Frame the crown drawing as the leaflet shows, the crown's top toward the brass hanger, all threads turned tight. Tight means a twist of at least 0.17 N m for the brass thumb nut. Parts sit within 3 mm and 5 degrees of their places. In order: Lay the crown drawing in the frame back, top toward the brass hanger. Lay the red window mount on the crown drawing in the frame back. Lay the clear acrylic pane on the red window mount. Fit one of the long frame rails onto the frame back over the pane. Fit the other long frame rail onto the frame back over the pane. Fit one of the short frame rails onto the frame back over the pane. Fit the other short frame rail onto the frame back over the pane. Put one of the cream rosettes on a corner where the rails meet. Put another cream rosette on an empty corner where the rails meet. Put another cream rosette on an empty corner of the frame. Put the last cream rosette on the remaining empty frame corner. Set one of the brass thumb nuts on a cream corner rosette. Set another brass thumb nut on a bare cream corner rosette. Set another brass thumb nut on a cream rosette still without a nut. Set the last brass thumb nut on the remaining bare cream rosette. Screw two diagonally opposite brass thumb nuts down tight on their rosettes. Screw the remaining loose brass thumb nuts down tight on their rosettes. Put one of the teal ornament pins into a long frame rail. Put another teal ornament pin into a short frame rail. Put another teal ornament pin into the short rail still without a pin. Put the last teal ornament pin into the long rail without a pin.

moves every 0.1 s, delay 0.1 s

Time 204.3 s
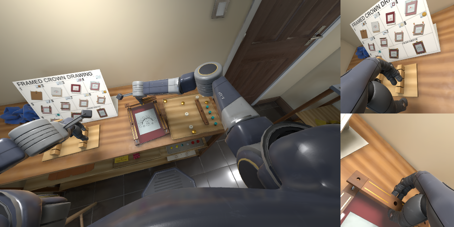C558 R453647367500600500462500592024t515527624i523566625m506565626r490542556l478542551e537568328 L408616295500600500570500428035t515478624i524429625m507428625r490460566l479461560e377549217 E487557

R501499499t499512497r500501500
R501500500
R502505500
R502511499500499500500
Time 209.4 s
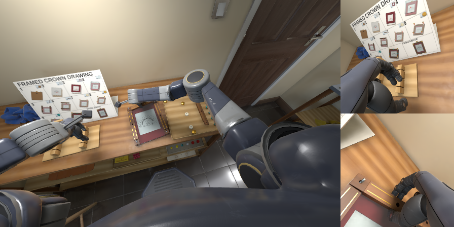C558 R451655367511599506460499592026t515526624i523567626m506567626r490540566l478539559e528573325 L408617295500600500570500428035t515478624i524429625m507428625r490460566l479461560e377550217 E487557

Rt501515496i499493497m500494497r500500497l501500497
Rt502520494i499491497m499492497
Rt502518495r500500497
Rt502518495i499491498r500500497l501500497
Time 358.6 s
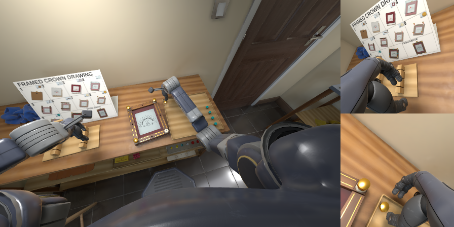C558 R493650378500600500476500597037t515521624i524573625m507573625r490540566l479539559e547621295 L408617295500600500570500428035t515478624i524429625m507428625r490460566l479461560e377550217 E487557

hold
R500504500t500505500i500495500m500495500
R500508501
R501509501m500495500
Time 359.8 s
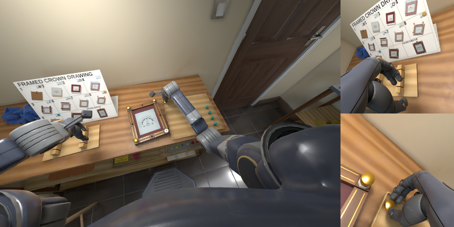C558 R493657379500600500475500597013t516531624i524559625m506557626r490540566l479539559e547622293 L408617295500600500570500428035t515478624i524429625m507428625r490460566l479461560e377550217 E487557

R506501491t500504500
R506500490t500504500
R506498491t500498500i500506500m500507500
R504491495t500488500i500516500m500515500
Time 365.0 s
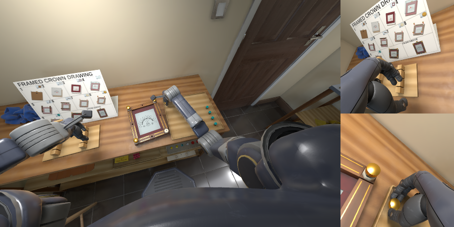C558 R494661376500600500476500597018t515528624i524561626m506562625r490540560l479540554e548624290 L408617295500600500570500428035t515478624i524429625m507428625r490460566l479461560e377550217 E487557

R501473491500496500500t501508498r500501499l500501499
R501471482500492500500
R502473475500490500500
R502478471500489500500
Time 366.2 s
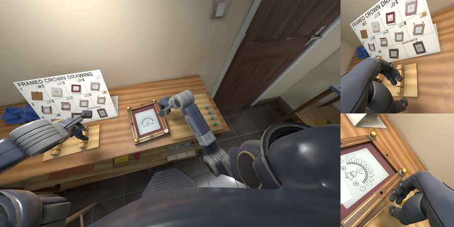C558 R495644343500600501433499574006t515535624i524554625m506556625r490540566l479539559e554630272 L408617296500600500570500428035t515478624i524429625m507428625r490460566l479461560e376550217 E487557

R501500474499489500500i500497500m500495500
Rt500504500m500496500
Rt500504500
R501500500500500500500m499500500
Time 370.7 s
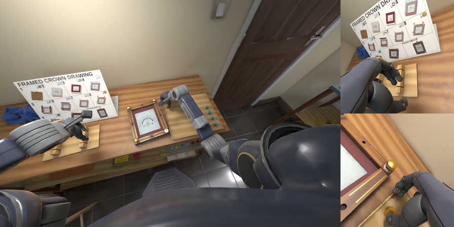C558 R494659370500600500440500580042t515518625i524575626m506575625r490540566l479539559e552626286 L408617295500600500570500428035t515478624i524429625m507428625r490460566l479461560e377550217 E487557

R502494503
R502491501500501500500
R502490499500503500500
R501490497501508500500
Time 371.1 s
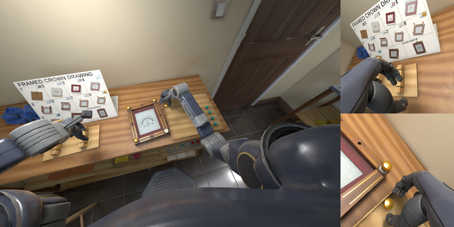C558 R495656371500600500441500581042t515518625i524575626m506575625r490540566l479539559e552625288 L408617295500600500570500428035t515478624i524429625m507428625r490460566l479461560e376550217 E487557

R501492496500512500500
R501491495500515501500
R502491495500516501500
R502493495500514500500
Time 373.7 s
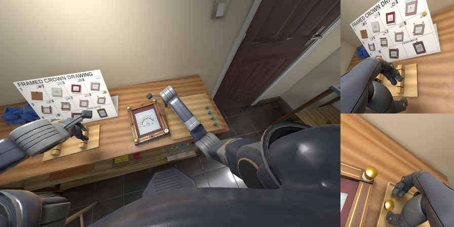C558 R494657371500600500493500600037t515521625i524573626m506573625r490540566l479539560e546625287 L408617295500600500570500428035t515478624i524429625m507428625r490460566l479461560e377550217 E487557

R501511499
R501505499
hold
hold
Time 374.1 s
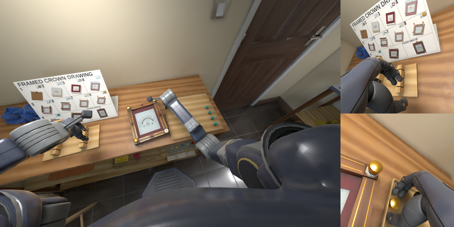C558 R494662371500600500493500600037t515521625i524573626m506573625r490540566l479539560e546626286 L408617295500600500570500428035t515478624i524429625m507428625r490460566l479461560e377550217 E487557

Rt500506500i500494500m500495500
hold
R501500500i500494500m500495500
Rt500505500i500494500m500495500
Rt500505500i500494500m500495500
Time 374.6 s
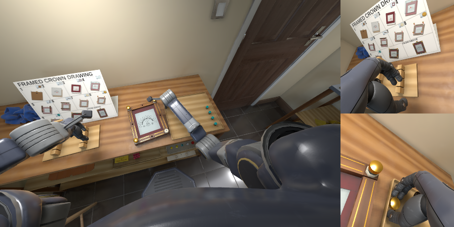C558 R494662371500600500493500600027t515526625i524567626m506569625r490540566l479539560e546626286 L408617295500600500570500428035t515478624i524429625m507428625r490460566l479461560e377550217 E487557

Ri500494500m500495500
Rt500500499m500495500
Rt500503499i500498499m500499499
Rt501508498i499497499m500498499r500500498l500500498
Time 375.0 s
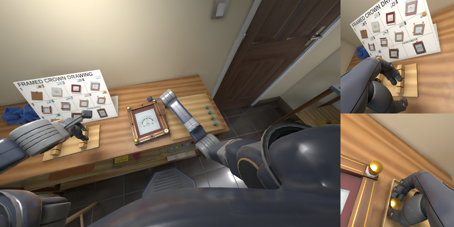C558 R494662371500600500493500600020t515528625i524563626m506564626r490540566l479539560e546626286 L408617295500600500570500428035t515478624i524429625m507428625r490460566l479461560e377550217 E487557

Rm500499499r500500497
Rl501500497
Ri500496499r500500497
Rm500497499r500500497l501501498
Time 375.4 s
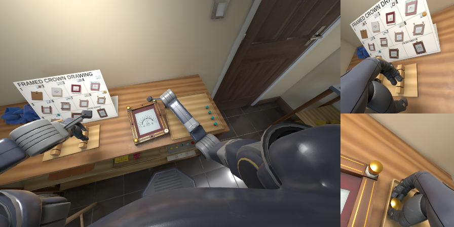C558 R494662371500600500493500600019t515530624i524563626m506564625r490540563l479539557e546626286 L408617295500600500570500428035t515478624i524429625m507428625r490460566l479461560e377550217 E487557

Rl500500498
Rr500500497l500500498
R502498499i499496499r500501498l500500498
R503496499r500501498l500501498
R504492500
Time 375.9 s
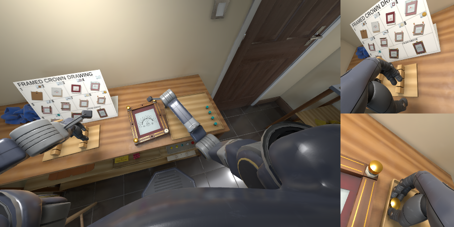C558 R494662371500600500493500600019t515529624i524562626m506564625r490540560l479540555e546626286 L408617295500600500570500428035t515478624i524429625m507428625r490460566l479461560e377550217 E487557

R503488500r500501498l500501498
R502484500e503498506
R502481499
R501480496500499500500
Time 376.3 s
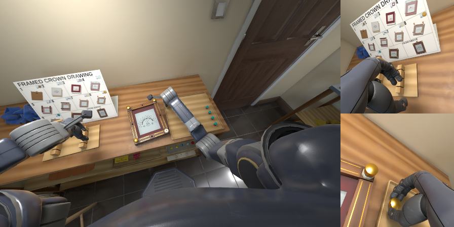C558 R495658371500600500493500600019t515529624i524562626m506564625r490541558l478541553e547625287 L408617295500600500570500428035t515478624i524429625m507428625r490460566l479461560e377550217 E487557

R501483491500496501500
R501484484500492501500
R502483477500488500500
R501484475500486500500
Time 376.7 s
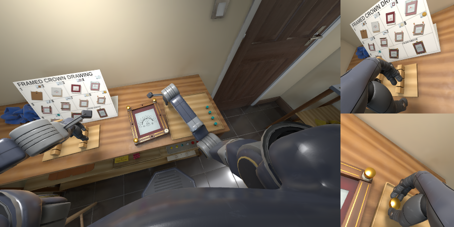C558 R495650368500600500487500599019t515529624i524562626m506564625r490541557l478541552e548626286 L408616295500600500570500428035t515478624i524429625m507428625r490460566l479461560e377549217 E487557

R501488477500487500500
R501492477500487500500
R501495474500486500500
R501497471500484500500
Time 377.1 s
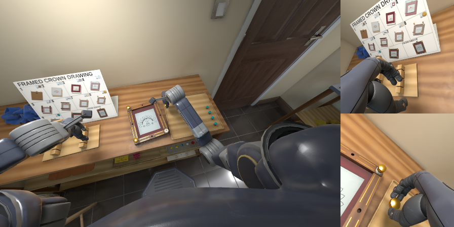C558 R495644358500600500467500595019t515529624i524562626m506564625r490541557l478541552e550628280 L408616295500600500570500428035t515478624i524429625m507428625r490460566l479461560e376549217 E487557

R501499468500482500500
R501500467500481500500
R501500466499482500500
R501500467499482500500
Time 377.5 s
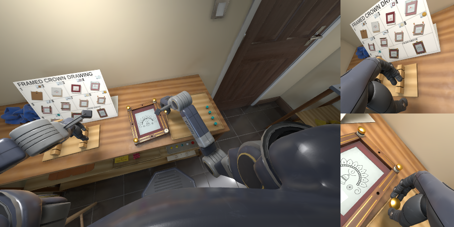C558 R495644344500600501444499583019t515529624i524562626m506564625r490541557l478541552e553631270 L408616296500600500570500428035t515478624i524429625m507428625r490460566l479461560e376549217 E487557

R501500467500481500500
R502501468500482500500
R502501470500484500500
R501501474500486500500
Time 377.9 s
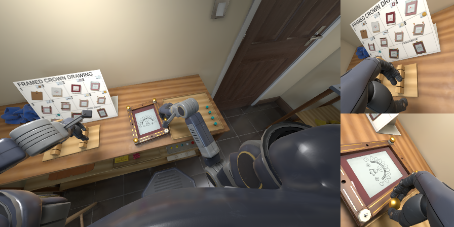C558 R496644332500600501426499567019t515529624i524562626m506564625r490541557l478541552e554632260 L408616296500600500570500428035t515478624i524429625m507428625r490460566l479461560e376549217 E487557

R501502479500488500500
R501502484499491500500
R501501489499494500500
R501500494
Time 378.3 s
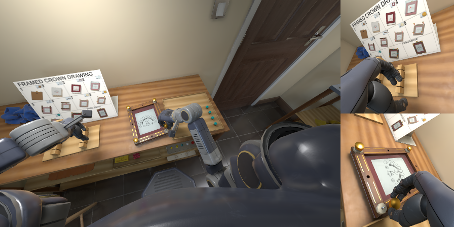C558 R496645321500600500413499549019t515529624i524562626m506564625r490541557l478541552e554632253 L408616296500600500570500428035t515478624i524429625m507428625r490460566l479461560e376550217 E487557

R501499498500499500500
R501499499
hold
hold
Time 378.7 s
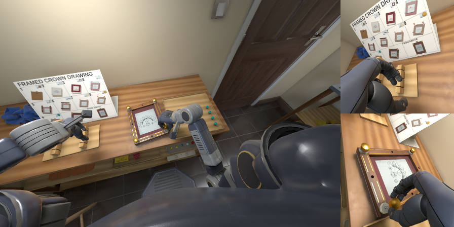C558 R496645319500600500412500547019t515529624i524562626m506564625r490541557l478541552e554632253 L408616296500600500570500428035t515478624i524429625m507428625r490460566l479461560e376550217 E487557

R502507499
R502513499
R502513499
R501510499
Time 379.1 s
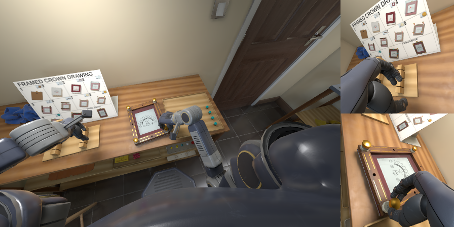C558 R496648319500600500412500547019t515529624i524562626m506564625r490541557l478541552e554632250 L408616296500600500570500428035t515478624i524429625m507428625r490460566l479461560e376550217 E487557

R501508499
R501506500
hold
hold
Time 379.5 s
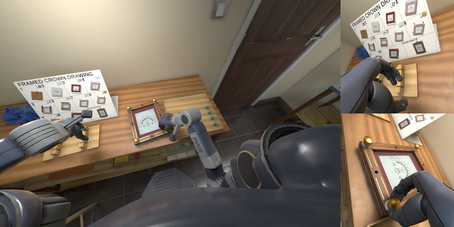C558 R496652319500600500412500547019t515529624i524562626m506564625r490541557l478541552e554632248 L408616296500600500570500428035t515478624i524429625m507428625r490460566l479461560e376550217 E487557

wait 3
R501499500
hold
hold
R501500500t500509498i499496498m500497498r499501499
R501501500500504500500
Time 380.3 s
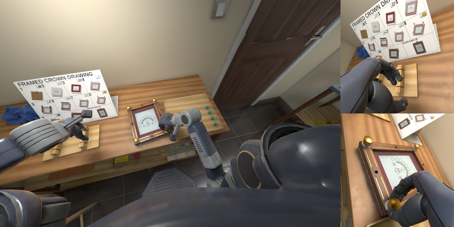C558 R496652319500600500412500547019t516529624i524562626m506564625r490541557l478541552e554632248 L408616296500600500570500428035t515478624i524429625m507428625r490460566l479461560e376550217 E487557

R501501500500521500500l500501499
R501501500500540500500i499496499r500501499
R501500500500548500500e502496483
R501499500500547500500
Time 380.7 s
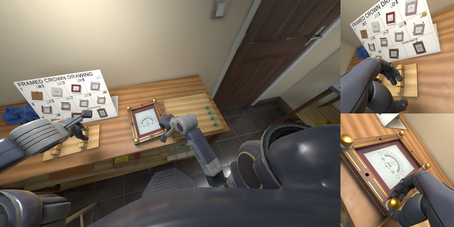C558 R496653320500600499437501578018t515529624i524562625m507563624r490543556l478542551e555631243 L408617296500600500570500428035t515478624i524429625m507428625r490460566l479461560e376550217 E487557

R501500500500547500500
R500500500500548500500
R501500500500549500500
R502500500500551500500t504508498
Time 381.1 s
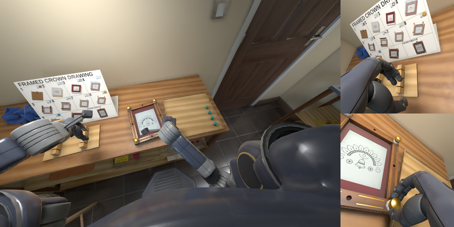C558 R496653320500600499503501600018t513530624i524562625m507564624r490543556l478542551e556632250 L408617296500600500570500428035t515478624i524429625m507428625r490460566l479461560e376550218 E487557

R502500500500550500500
R501499499500532499500
R501499499
R502499499499502500500
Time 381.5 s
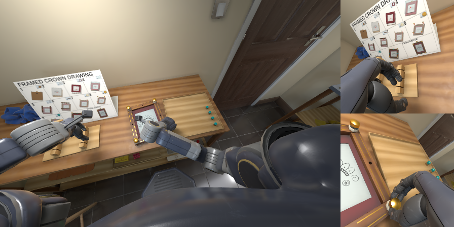C558 R496653319500600501555499584018t514530624i524562625m507564624r490543556l478542551e551630273 L408617296500600500570500428035t515478624i524429625m507428625r490460566l479461560e377550217 E487557

hold
Rt502504499i499497499m500498500 L502500500i500499500m500499500
Rt500501500i500499500m500499500 L504503507500499500500
Rt499499500i500501500m500501500 L507506516500498500500
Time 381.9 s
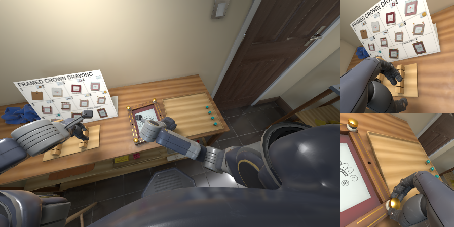C558 R496653320500600500556500583019t515530624i524562625m507564625r490543556l478542551e550630274 L408617296500600500569500428035t515478624i524429625m507428625r490460566l479461560e376550218 E487557

Rt499498500i500502500m500502500 L512510526500496500500
R501500499500496500500t500497500i500503500m500504500e501500500 L515513535500495500500e500516558
R501501499500478500500t500496500i500504500m500505500e512506475 L517515539500494500500e506516561
R501501499499458501500i500505500r500499502l501498502 L517516540500494501500
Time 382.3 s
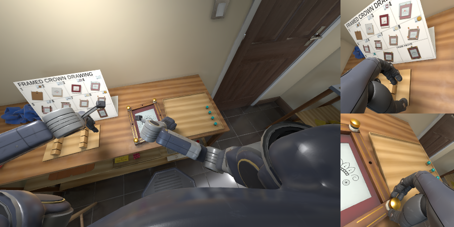C558 R496652320500600500554500584023t514527625i524564626m507566625r490543556l478542551e551630274 L412621307501600500573499432036t515479624i524428625m507428625r490460566l479461560e375555236 E487557

R502499498500450501500m500501500r500498506l500499503 L518515538501494501500
R501498498501450501500t501499500r500499504l500499504 L517514536501494500500e517514546
R501498499502452500500i500501500r500499503l500499503 L515514535500495500500
R501499501502453500500r500500502l501498504 L514514536500495500500
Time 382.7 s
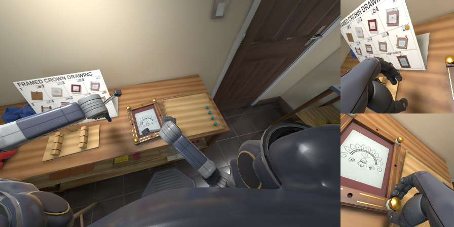C558 R496652319500600498481502598030t515524625i524569626m507569625r490541561l478541555e556632249 L419629326500600500580500440036t515479624i524428625m507428625r490460566l479461560e380562259 E487557

R501500501501453501500m500501500 L515514537501495500500
R502500500501451501500r500500502l501499504 L516515537501495500500e525511534
R502499500501449500500r500500502l501500502 L516515537500494500500e527509533
R501499499500447500500r500500502 L516514536500494500500e529510531
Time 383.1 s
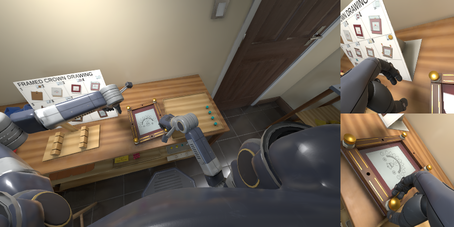C558 R496653319500600499427501569031t515524625i524569626m507570625r490541563l479539558e554631243 L425635340500600500584500445036t515479624i524428625m507428625r490460566l479461560e390568274 E487557

R500500499500445501500r500500502 L514513533501495500500e528510526
R500499499500444501500 L511512527501496500500
R501499498500444500500 L508510520501497501500
R501500498500444499500r500499501 L505509510
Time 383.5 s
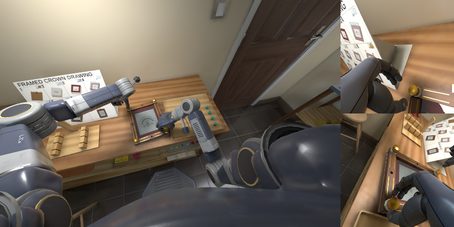C558 R496653319500600500401500484031t515524625i524569626m507570625r490541565l479539559e555632262 L430642356500600499588499453036t515479624i524428625m507428625r490460566l479461560e401572286 E487557

R501500499500448500500 L502507503
R500499499499467500500 L500504500
hold
hold
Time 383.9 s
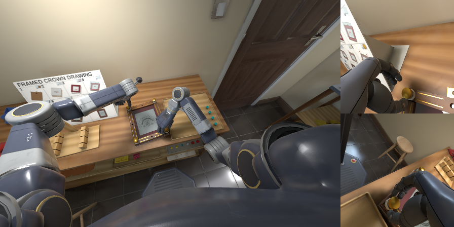C558 R496652319500600500428500431031t515524625i524569626m507570625r490540566l479539559e555627283 L431645358500600500588500453036t515479624i524428625m507428625r490460566l479461560e405574288 E487557

hold
hold
hold
R500501499 L501499499
hold
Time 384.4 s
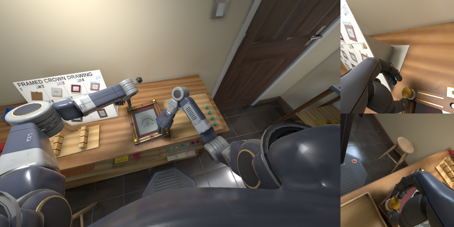C558 R496653319500600500428500431031t515524625i524569626m507570625r490540566l479539559e555627284 L431645358500600500588500453036t515479624i524428625m507428625r490460566l479461560e405574288 E487557

hold
hold
L500506499
R500499499501499500500 L500512499500499499500
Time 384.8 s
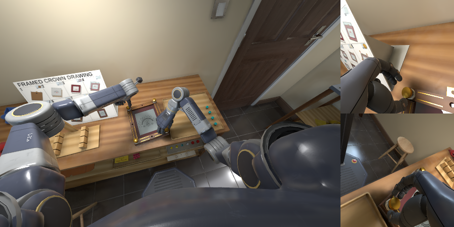C558 R496653319500600500428500431031t515524625i524569626m507570625r490540566l479539559e555627283 L431645358500600500588500453036t515479624i524428625m507428625r490460566l479461560e405574288 E487557

L500515499
L500513499501500500500
L500511499e503503501
L501508499
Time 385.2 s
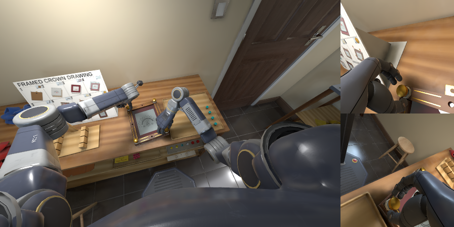C558 R496653319500600500428500430031t515524625i524569626m507570625r490540566l479539559e555627283 L431651358500600500589500454036t515479624i524428625m507428625r490460566l479461560e406578287 E487557

R501500499
L500501499
hold
Rt500505500i500495500m500496500 Lt500496500i500503500m500504500
Ri500494500 Lm500505500
